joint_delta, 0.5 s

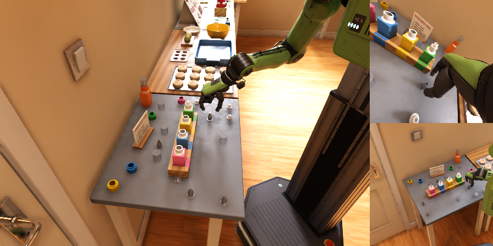R joints -21 28 124 -73 47, 367 -306 60, 0 0 -100, 86 -50 0, 26, tips 15 18 124, 15 75 125, 6 43 74, -10 40 66. Torso joints 803. Base. Camera 742 388 657, -27 -71 -65, -93 37 -2

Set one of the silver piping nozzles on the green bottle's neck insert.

R498495485521487495t500505500i500495500m500500499r500500500 B500500500
